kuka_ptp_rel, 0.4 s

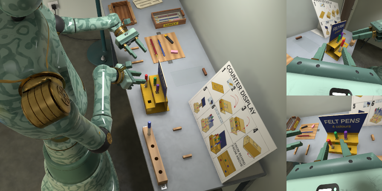R joints 20 4 -71 94 121 89 45, 401 56 174, 81 9 -58, 11 -99 0, 36. L joints 11 25 -9 69 130 -82 104, 450 204 168, 34 -91 -25, -94 -35 -1, 50. Torso joints 505. Base. Camera 113 -744 1268, 20 53 -82, 94 -35 0

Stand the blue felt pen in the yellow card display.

R: PTP_REL {A1 -6.65, A2 9.72, A3 2.09, A4 12.18, A5 -10.49, A6 12.07, A7 0.16}
L: PTP_REL {A1 0.05, A2 0.01, A3 0.02, A4 -0.13, A5 0.08, A6 -0.09, A7 -0.04}
